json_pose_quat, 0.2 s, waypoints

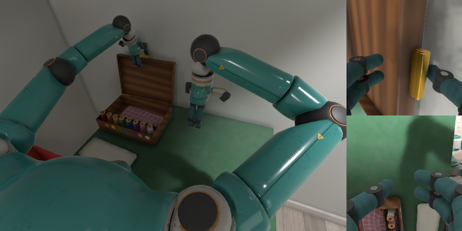R 394 -180 1073, 0 0 -100, -99 14 0, 24, tips 0 -21 146, 12 20 146, -12 20 147. L 767 163 1083, 54 -7 -84, 83 -11 54, 50, tips 0 34 146, 12 -33 146, -12 -33 146. Base. Camera -30 -217 1479, 71 21 -68, 26 -97 -3
{"right": {"position": [0.394, -0.180, 1.073], "rotation": [0.001, -0.655, 0.755, 0.000], "gripper": 0.024, "thumb": [0.000, -0.021, 0.146], "index": [0.012, 0.020, 0.146], "middle": [-0.012, 0.020, 0.147]}, "left": {"position": [0.767, 0.163, 1.083], "rotation": [0.212, 0.721, 0.632, 0.188], "gripper": 0.050, "thumb": [0.000, 0.034, 0.146], "index": [0.012, -0.033, 0.146], "middle": [-0.012, -0.033, 0.146]}, "base": [0.000, 0.000, 0.000]}

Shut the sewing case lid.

{"right": {"rotation": [0.005, -0.656, 0.754, -0.002], "gripper": 0.025, "index": [0.012, 0.020, 0.147]}, "left": {"position": [0.762, 0.161, 1.085], "thumb": [0.000, 0.034, 0.145], "index": [0.012, -0.033, 0.147], "middle": [-0.012, -0.033, 0.147]}, "base": [0.001, 0.000, -0.001]}
